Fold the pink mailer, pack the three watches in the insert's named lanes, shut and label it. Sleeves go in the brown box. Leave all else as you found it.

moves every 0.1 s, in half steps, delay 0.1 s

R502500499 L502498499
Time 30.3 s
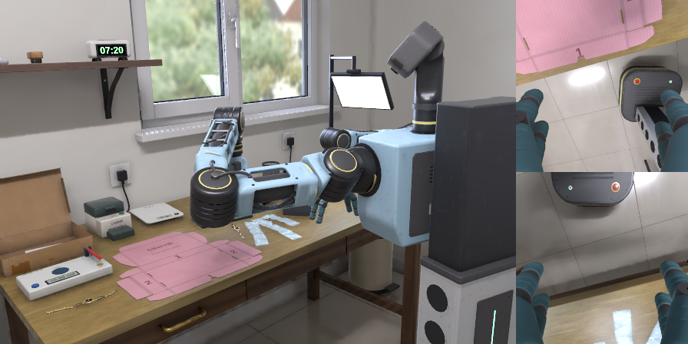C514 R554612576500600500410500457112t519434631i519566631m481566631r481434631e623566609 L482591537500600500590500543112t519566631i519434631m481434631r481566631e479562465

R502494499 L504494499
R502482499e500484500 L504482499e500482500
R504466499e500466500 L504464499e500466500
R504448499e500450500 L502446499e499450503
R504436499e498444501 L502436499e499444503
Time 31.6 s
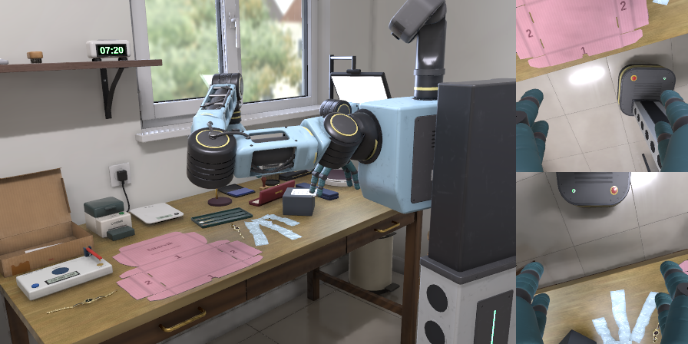C514 R554591576500600500410500457112t519434631i519566631m481566631r481434631e623545609 L482569537500600500590500543112t519566631i519434631m481434631r481566631e479542466

R502486499
hold
hold
hold
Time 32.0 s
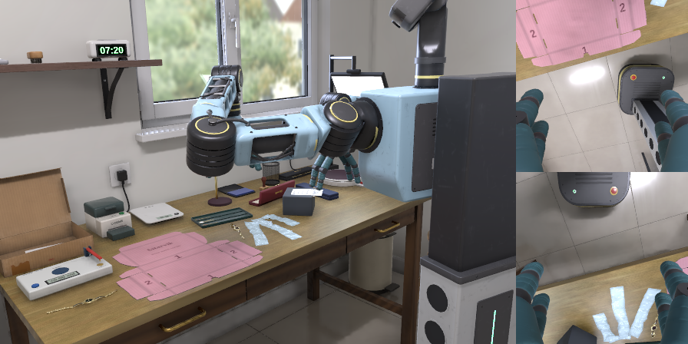C514 R554587576500600500410500457112t519434631i519566631m481566631r481434631e623541609 L482565537500600500590500543112t519566631i519434631m481434631r481566631e479537465

E496499
L504498499 E476496
E445490
E413484
E392479
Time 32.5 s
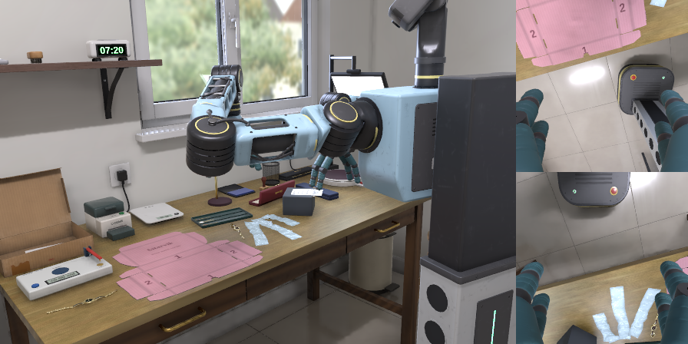C514 R554587576500600500410500457112t519434631i519566631m481566631r481434631e623541609 L482565537500600500590500543112t519566631i519434631m481434631r481566631e479537465

E388479
E404482
E436488
hold
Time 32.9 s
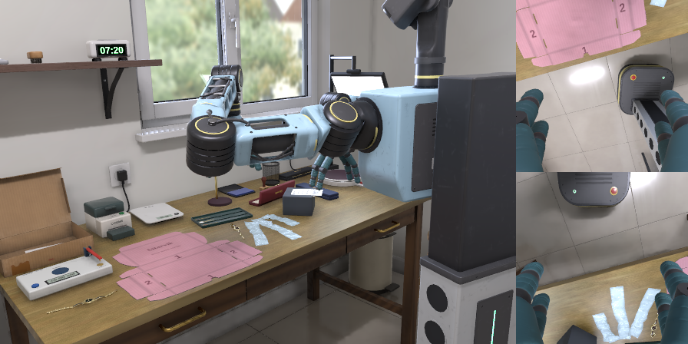C514 R554587576500600500410500457112t519434631i519566631m481566631r481434631e623541609 L482565537500600500590500543112t519566631i519434631m481434631r481566631e479537465

R503498499
hold
hold
hold
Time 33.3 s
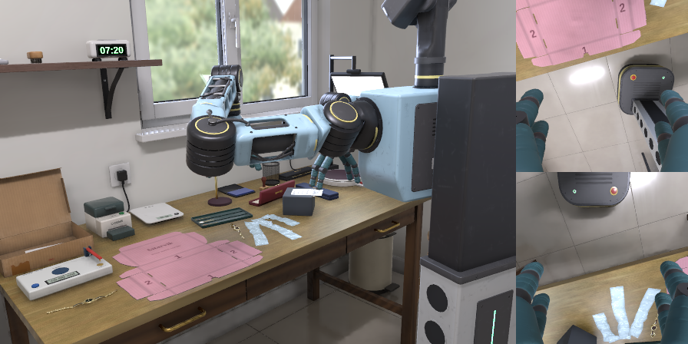C514 R554587576500600500410500457112t519434631i519566631m481566631r481434631e623541609 L482565537500600500590500543112t519566631i519434631m481434631r481566631e479537465

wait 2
R501500498499502502500
R492502498496504507500
R481506496491510515500
R465510496486518524500
R451512496477528535500
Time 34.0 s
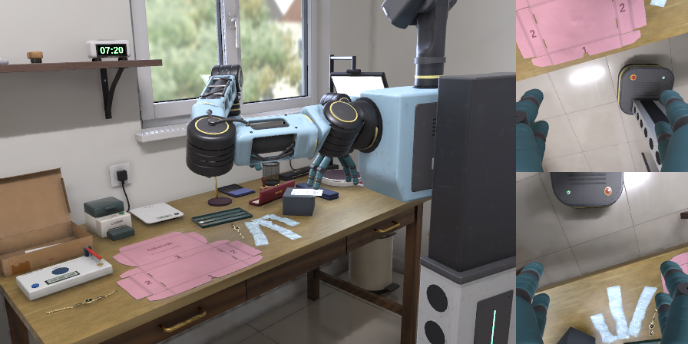C514 R552588576495600497409495460112t519434631i519566631m481566631r481434631e623542609 L482565537500600500590500543112t519566631i519434631m481434631r481566631e479537465

R436512499471538545500
R423510508464546553500e539572497
R414506519457554561500e546584493
R410500537452562569500e558594485
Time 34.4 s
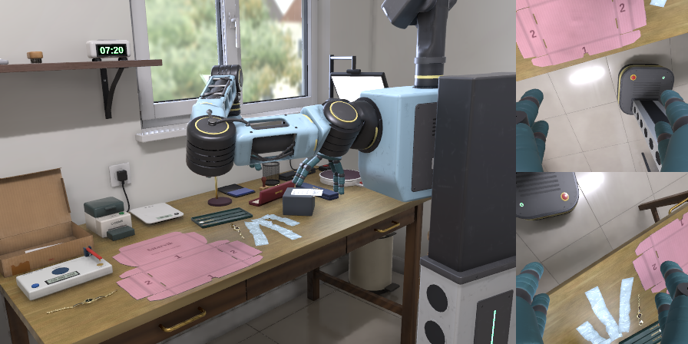C514 R540589576470594485407467482112t519434631i519566631m481566631r481434631e627549609 L482565537500600500590500543112t519566631i519434631m481434631r481566631e479537465

R414494558449570574500e569600478
R427488587447576580500
R451484617453578586500
R488476649473572596500
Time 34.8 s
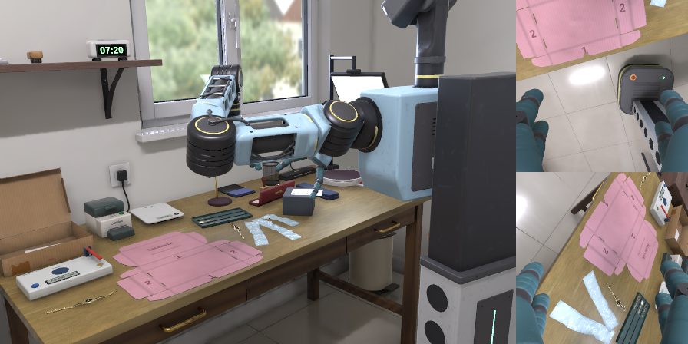C514 R525588586429568481430435529112t519434631i519566631m481566631r481434631e637564607 L482565537500600500590500543112t519566631i519434631m481434631r481566631e479537465

R538462671515562600500
R584442668572544590500e630570433
R615422638631528569500
R627406596678518541500
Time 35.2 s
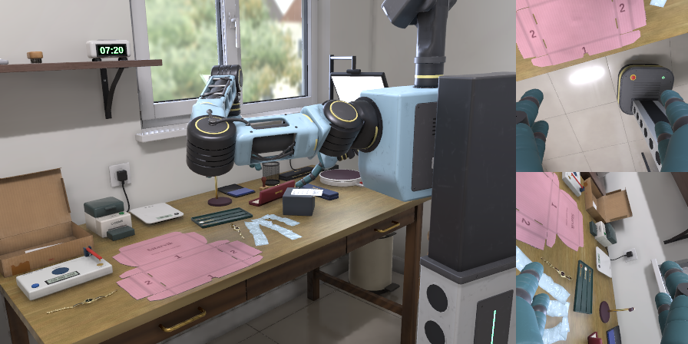C514 R532578616403517516487404524112t519434631i519566631m481566631r481434631e661580596 L482565537500600500590500543112t519566631i519434631m481434631r481566631e479537465

R626396550710514515500
R620394509728514496500
R611402470735514484500
R599416440736510480500
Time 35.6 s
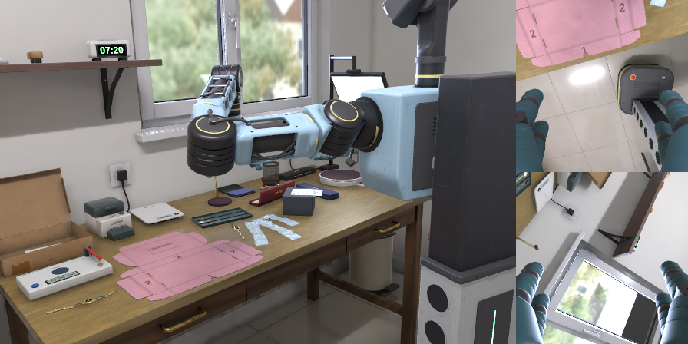C514 R549563622404489525490430429112t519434631i519566631m481566631r481434631e674580591 L482565537500600500590500543112t519566631i519434631m481434631r481566631e479537465

R587438412725498478500e583468463
R581468395703478472500e579460465
R584512394660456458500e572454469
R591556417602446435500e561454471
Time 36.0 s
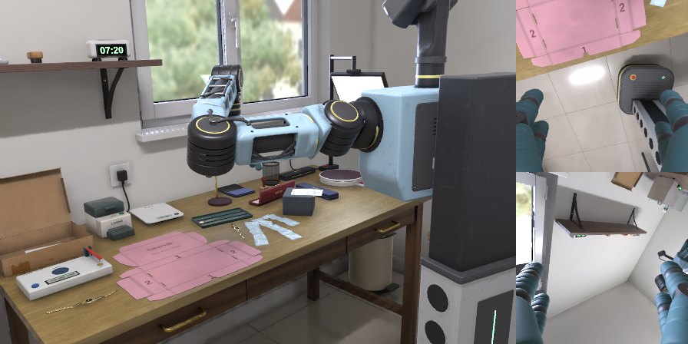C514 R564553608401483501492543410112t519434631i519566631m481566631r481434631e689574585 L483565537500600500590500543112t519566631i519434631m481434631r481566631e479537465

R603588452543454412500e549458476
R619602492502476394500e539462481
R635602524480504386500e532464486
R646590547471528385500e524466491
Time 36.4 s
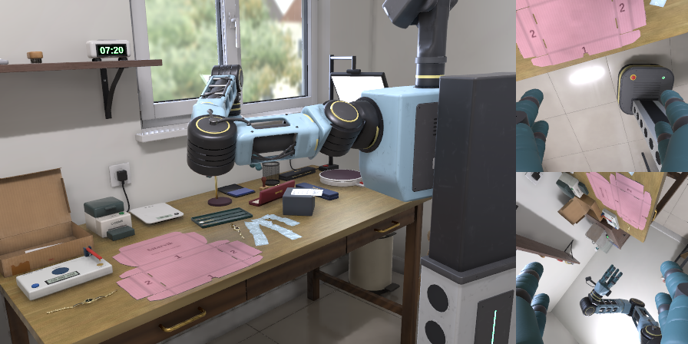C514 R580567600408531478537558427112t519434631i519566631m481566631r481434631e698567580 L483565537500600500590500543112t519566631i519434631m481434631r481566631e479537465

R655574560472548390500e521468492
R659554565477562398500e517470494
R656534563483570408500e516470496
R647516557488572418500e514470499
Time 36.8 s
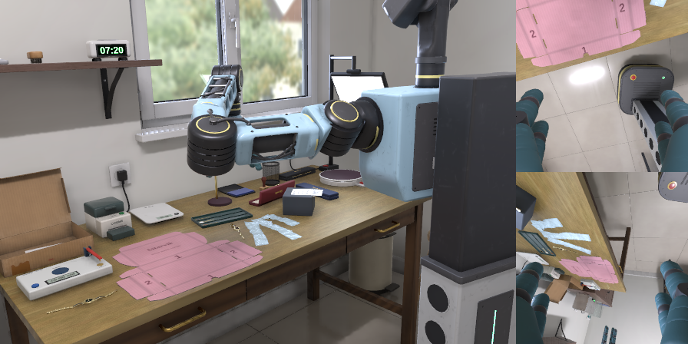C514 R605580609436576490539521410112t519434631i519566631m481566631r481434631e702562578 L483565537500600500590500543112t519566631i519434631m481434631r481566631e479537465

R634502549494570431500e513470501
R616494539499564443500e511472502
R595490528501554456500e509476501
R572488520501542468500e506480501
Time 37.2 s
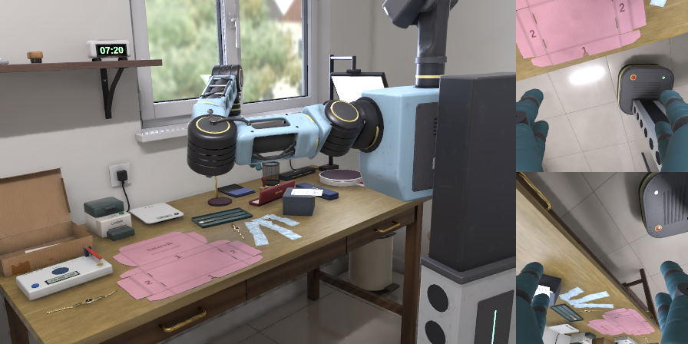C514 R626582618467594505508508401112t519434631i519566631m481566631r481434631e704559577 L483565537500600500590500543112t519566631i519434631m481434631r481566631e479537465

R549490511502528478500
hold
hold
hold
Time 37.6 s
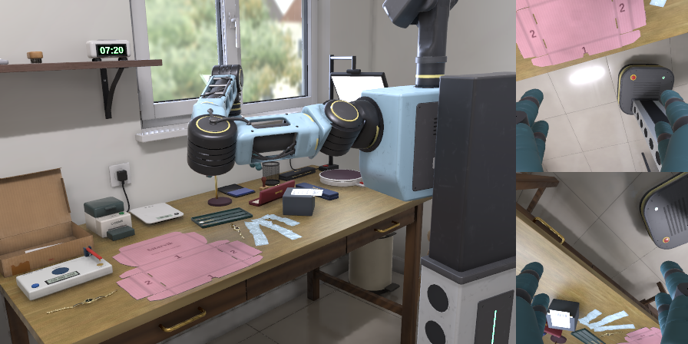C514 R634581620479597509493508401112t519434631i519566631m481566631r481434631e705557577 L483565537500600500590500543112t519566631i519434631m481434631r481566631e479537465

hold
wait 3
R504498498
hold
hold
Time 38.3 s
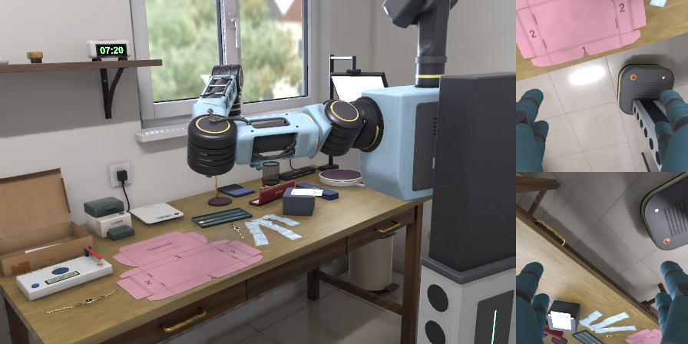C514 R635580620480598510493508401112t519434631i519566631m481566631r481434631e705557577 L483565537500600500590500543112t519566631i519434631m481434631r481566631e479537465

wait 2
L502500501
L500504504504504500500
L499508513508510502500
L496516523512516503500
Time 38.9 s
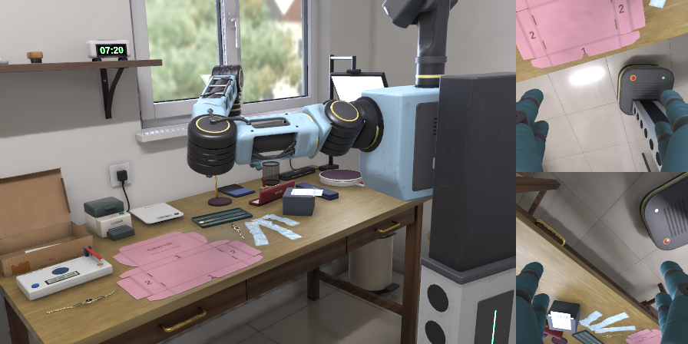C514 R635580620480598510493508401112t519434631i519566631m481566631r481434631e705557577 L483566538500600501591499542112t519566631i519434631m481434631r481566631e479537465

L493522535519524504500e502510501
Re499502502 L490528548524530507500e500516500
L491530558529538510500e502518501
L491532569534546513500e502518501
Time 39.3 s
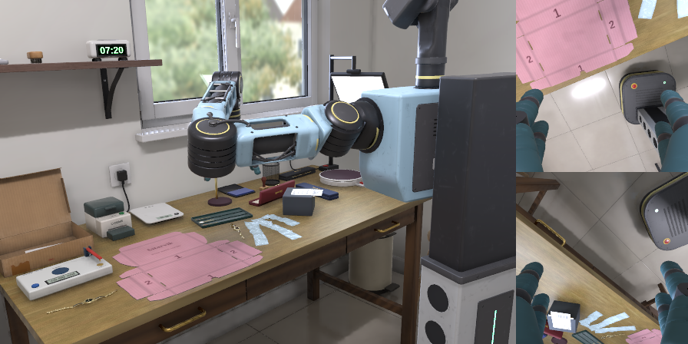C514 R635580620480598510493508401112t519434631i519566631m481566631r481434631e705557577 L481570544498599511595498530112t519566631i519434631m481434631r481566631e479538465

L492536579538554518500e502524504
L493536589544562524500e502528504
L498534597547570530500e502532504
L506530604551578540500e502536504
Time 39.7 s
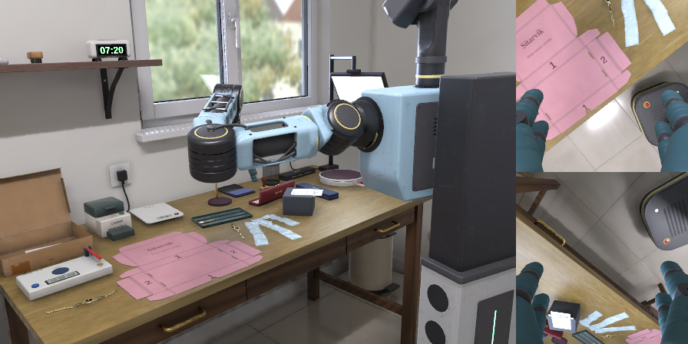C514 R635580620480598510493508401112t519434631i519566631m481566631r481434631e705557577 L480575558495595532600505500112t519566631i519434631m481434631r481566631e479541466

L518522611556584547500e502538508
L531514616560590556500e502542513
L549504617563596566500e501544517
L570490616569600576500e501546522
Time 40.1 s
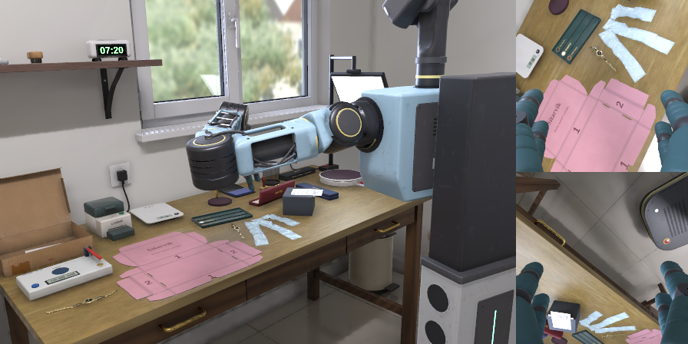C514 R635580620480598510493508401112t519434631i519566631m481566631r481434631e705557577 L482579577494579561585536461112t519566631i519434631m481434631r481566631e479545467

L587466617579600591500e501548526
L589426616596594608500e502550532
L586384605608580620500e503552534
L590356579616568622500e505550535
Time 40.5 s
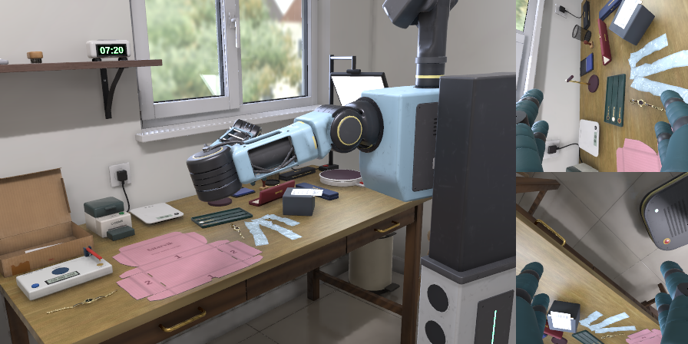C514 R635580620480598510493508401112t519434631i519566631m481566631r481434631e705557577 L494572597503544590527586457112t519566631i519434631m481434631r481566631e479552471

L610352549616562622500e504548540
L639368517611564622500
L669400486605568625500
L689444461598572628500e506540552
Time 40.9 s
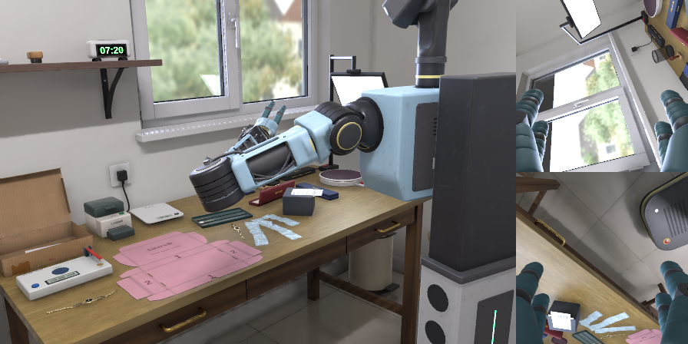C514 R635580620480598510493508401112t519434631i519566631m481566631r481434631e705557577 L512548606526491596457588519112t519566631i519434631m481434631r481566631e479560478

L697490443593574630500e507536555
L691542430585576632500e506532560
L673586424575576633500e505522561
R499500497 L642620422568578636500e501510566
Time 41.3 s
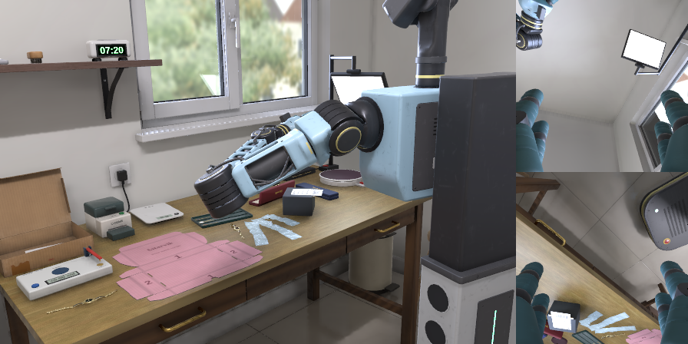C514 R635580620480598510493508401112t519434631i519566631m481566631r481434631e705557577 L544546596571483568435520573112t519566631i519434631m481434631r481566631e480566486

L602640423561580641500e494492569
L547642433551578645500
L492628447542570641500
L443608464530558634500e480440558
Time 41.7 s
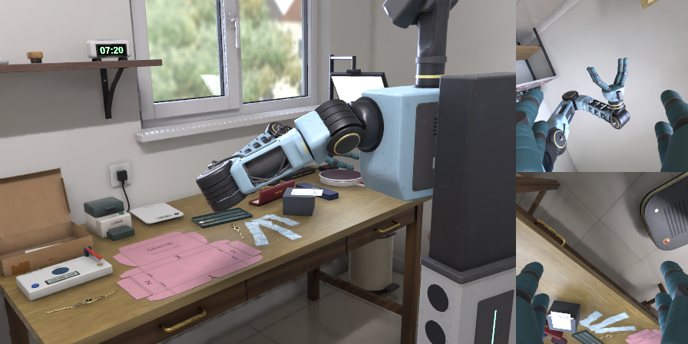C514 R635580620480598510493508401112t519434631i519566631m481566631r481434631e705557577 L561568584589531533482456588112t519566631i519434631m481434631r481566631e480566496

L407582480521546624500e480434549
L386558493516534614500e483434541
L377536499510526604500e487440534
L377516504508518593500e489446526
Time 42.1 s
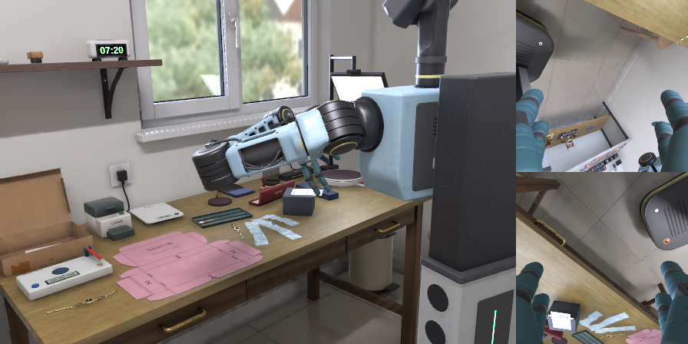C514 R635580620480598510493508401112t519434631i519566631m481566631r481434631e705557577 L546583580557579521538452579112t519566631i519434631m481434631r481566631e477556504

L386500504506510580500e492450521
L400490503504506568500
L417486502503502553500
L439486501502502540500
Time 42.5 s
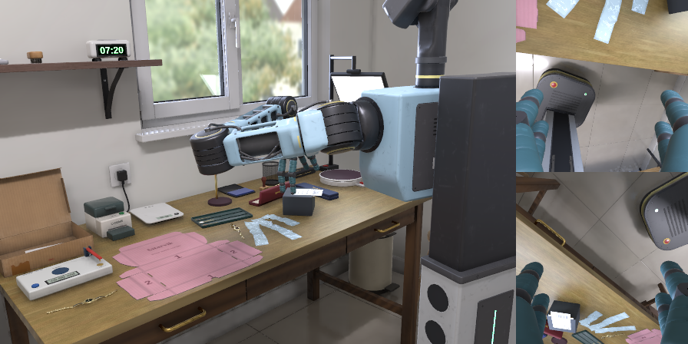C514 R635580620480597510493508401112t519434631i519566631m481566631r481434631e705557577 L527585581520596521560471575112t519566631i519434631m481434631r481566631e475548507

L461488500501500526500
L479492499501500514500
hold
hold
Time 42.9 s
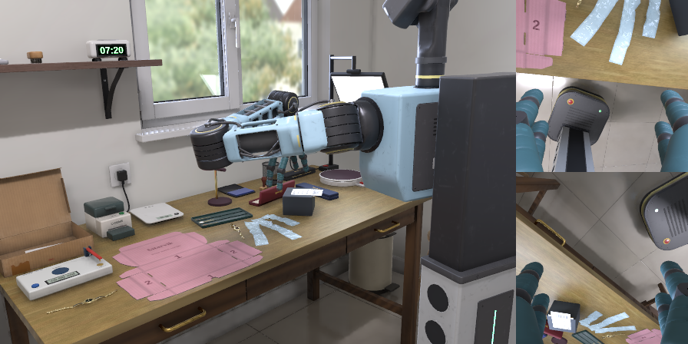C514 R635580620480598510493508401112t519434631i519566631m481566631r481434631e705557577 L520583582506598521564480574112t519566631i519434631m481434631r481566631e475546508

hold
hold
hold
hold
L500498496
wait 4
B503505497
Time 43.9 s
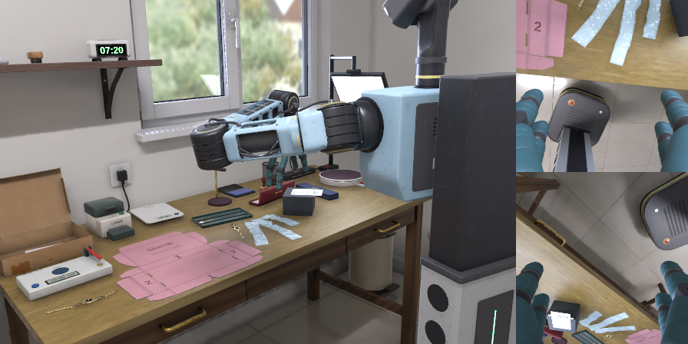C514 R635580620480598509493508401112t519434631i519566631m481566631r481434631e705557577 L520583581505598522564480574112t519566631i519434631m481434631r481566631e475545508

B509513491
B516523484
B522532477
B527540472
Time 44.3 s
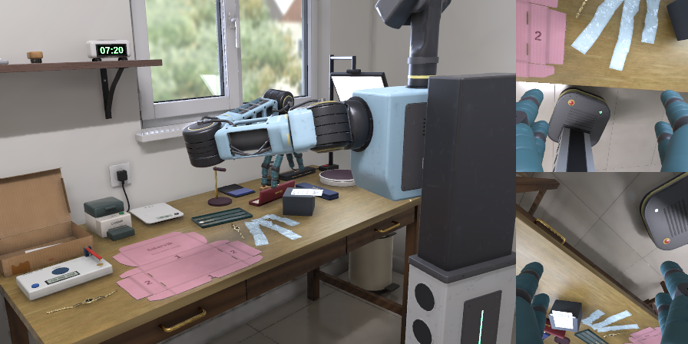C514 R631581620480597510490508401112t519434631i519566631m481566631r481434631e701557575 L515583585506598521566480572112t519566631i519434631m481434631r481566631e469546512

B532546468
B535550465
B537553462
B537553462
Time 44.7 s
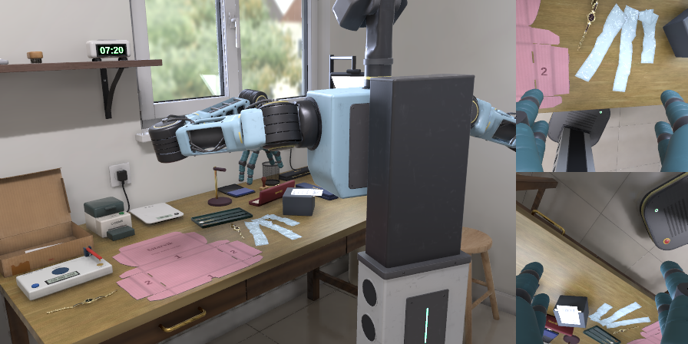C514 R616580621481597512478508403112t519434631i519566631m481566631r481434631e679557568 L496583600508598521574480564112t519566631i519434631m481434631r481566631e441546534

B536551463
B534548466
B530543469
B525537474
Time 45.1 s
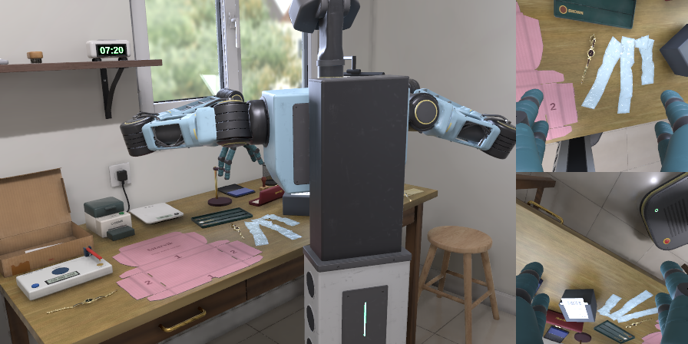C514 R602580624483598514468508406112t519434631i519566631m481566631r481434631e659557564 L481583616511597519581480556112t519566631i519434631m481434631r481566631e419545556

B519529480
B513519487
B506509493
hold
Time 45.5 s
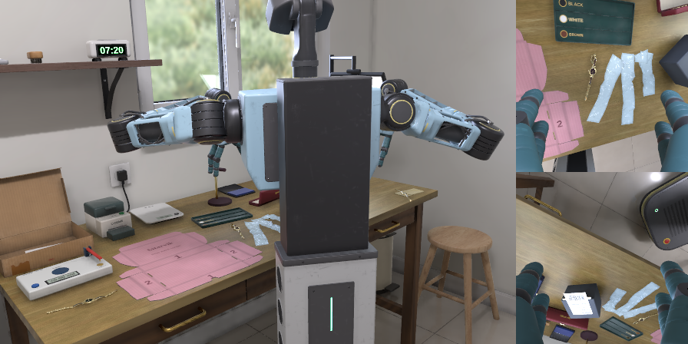C514 R596580626484598515464508407112t519434631i519566631m481566631r481434631e652558563 L475583622512597519583480552112t519566631i519434631m481434631r481566631e412545565

hold
hold
hold
hold
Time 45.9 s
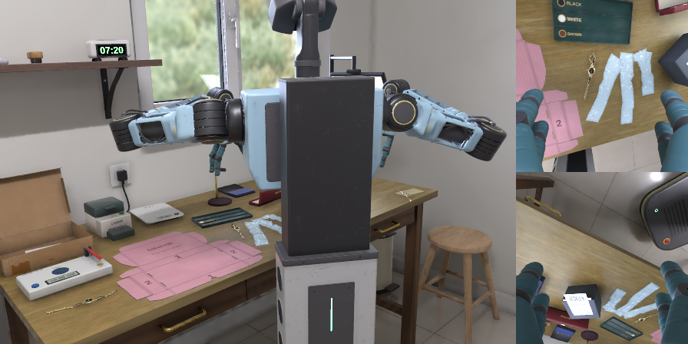C514 R598580625483597515464508407112t519434631i519566631m481566631r481434631e651557563 L477583622511598519583480552112t519566631i519434631m481434631r481566631e411545565

hold
hold
hold
E503501
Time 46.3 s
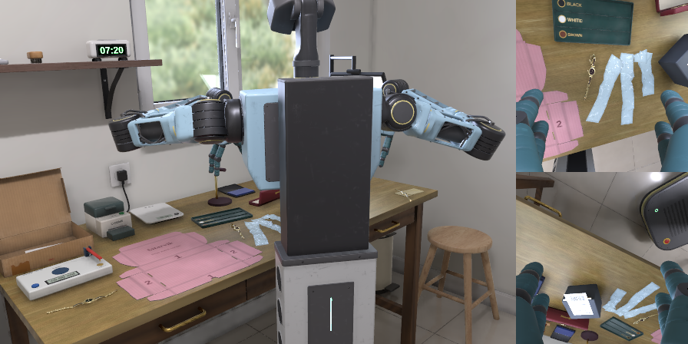C514 R597580625484598515464508407112t519434631i519566631m481566631r481434631e651557563 L476583622511598519583480552112t519566631i519434631m481434631r481566631e411545565

E521505
E551511
E586518
E615524
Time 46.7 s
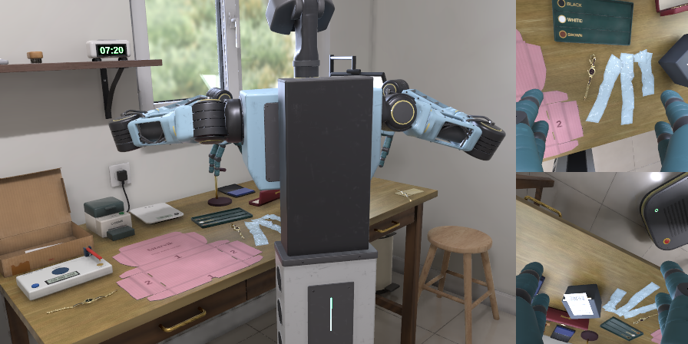C514 R597580625484598515464508407112t519434631i519566631m481566631r481434631e651557563 L476583622511598519583480552112t519566631i519434631m481434631r481566631e411545565

E631527
E632527
E619525
E592519
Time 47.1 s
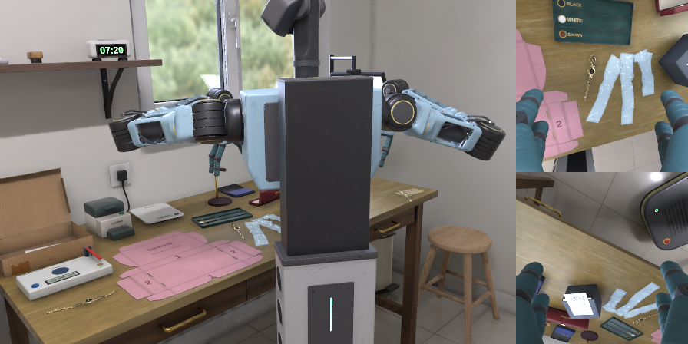C514 R597580625484598515464508407112t519434631i519566631m481566631r481434631e651557563 L476583622511598519583480552112t519566631i519434631m481434631r481566631e411545565

E556512
hold
hold
hold
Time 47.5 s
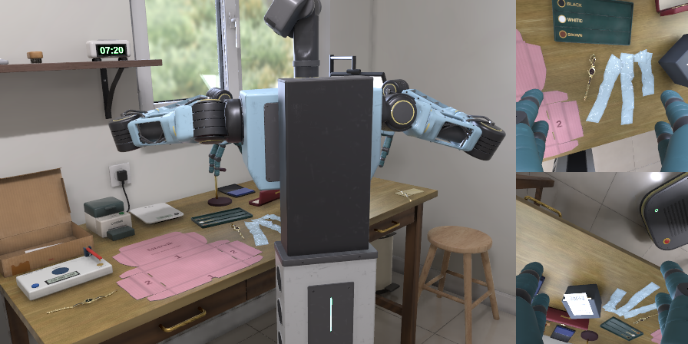C514 R597580625484598515464508407112t519434631i519566631m481566631r481434631e651557563 L476583622511598519583480552112t519566631i519434631m481434631r481566631e411545565

hold
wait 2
L520516500496500502500t500494500i500506500m500506500r500494500
L542536501493498503500t500488500i500512500m500512500r500488500
L567556504490498507500t500488500i500512500m500512500r500488500
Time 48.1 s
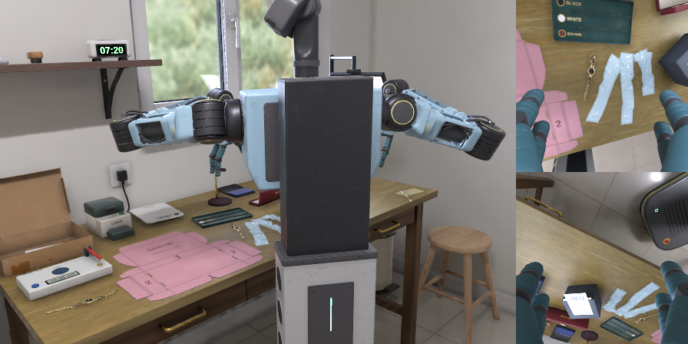C514 R597580625484598515464508407112t519434631i519566631m481566631r481434631e651557563 L477584622511598518583481552110t519563631i519437631m481437631r481563631e412546566

L583568506490498507500t500489500i500511500m500511500r500489500
L592576506490498507500t500489500i500511500m500511500r500489500
L596578504490498507500t500489500i500511500m500511500r500489500
L596580504490498507500t500489500i500511500m500511500r500489500
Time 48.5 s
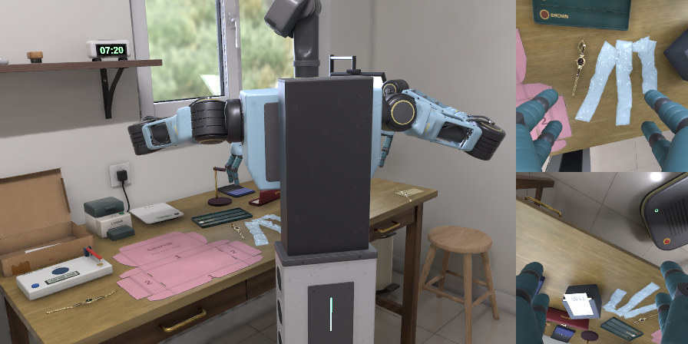C514 R597580625484598515464508407112t519434631i519566631m481566631r481434631e651557563 L491595624507599512583488555081t519548631i519451631m481451631r481549631e420551577

L593580503490498507500t500489500i500511500m500511500r500489500
L589584503490498507500t500489500i500511500m500511500r500489500
L580590504492496506500t500488500i500511500m500511500r500489500
L563594503491496504500t500488500i500512500m500512500r500488500
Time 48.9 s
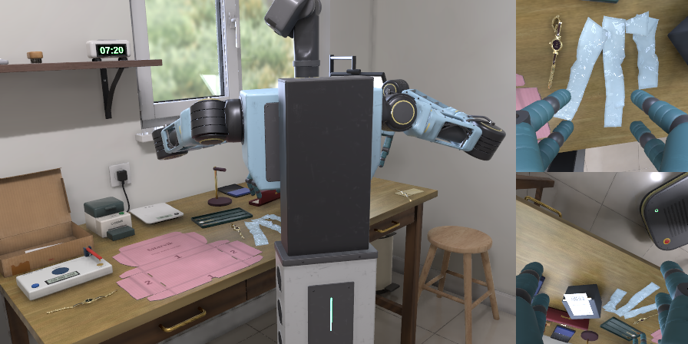C514 R597580625484598515464508407112t519434631i519566631m481566631r481434631e651557563 L505609625503600505583495556055t519534631i519463631m481463631r481537632e434557586

L545592502491498504500t500488500i500512500m500512500r500488500
L526580500t500494500i500513500m500513500r500487500
L513562499t500494499i500506499m500506499r500494499
L504538498i500506499m500506499r500494499
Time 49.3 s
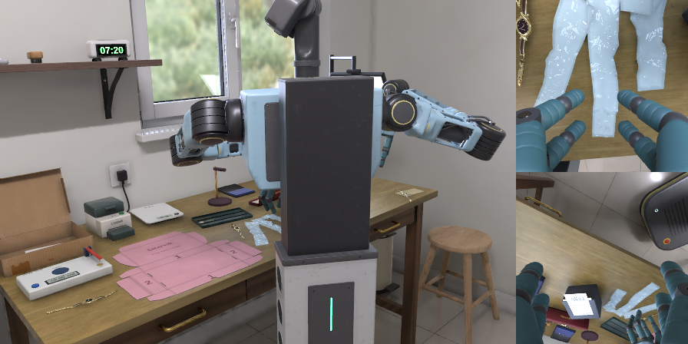C514 R597581625484598515464508407112t519434631i519566631m481566631r481434631e651557563 L513624625500600500582500557028t519522631i519477631m481477631r481523632e445564590

Lt500493498i500509497m500509497r500491497
Lt500499500i500503500m500503500r500497500
L499502498t500494498i500509497m500509497r500491497
Lt500501501i500499501m500499501r500501501
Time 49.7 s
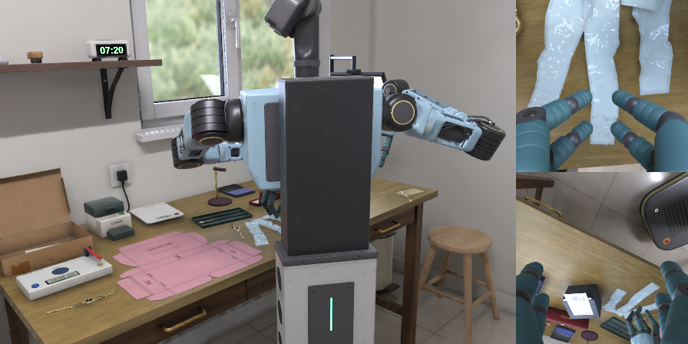C514 R597580625484597515464508407112t519434631i519566631m481566631r481434631e651557563 L513627625500600500582500557019t519518630i519483630m481483630r481517630e446565589

Lt500502501i500498501m500498501r500502501
L499510498500496500500
L500530500500488500500
L500538500500484500500
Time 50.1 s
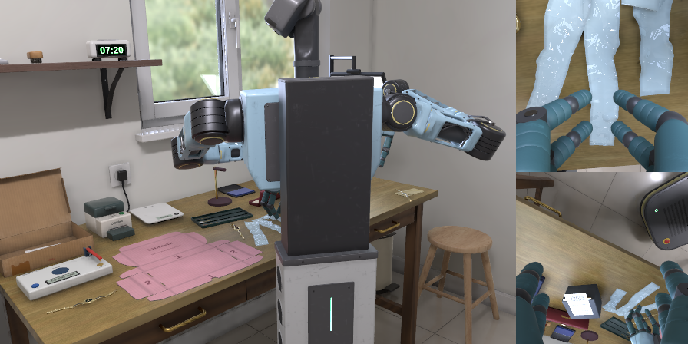C514 R597580625484597515464508407112t519434631i519566631m481566631r481434631e651557563 L514629625500600500581500559021t519519631i519482631m481482631r481518631e446566589

L500528500
hold
hold
hold
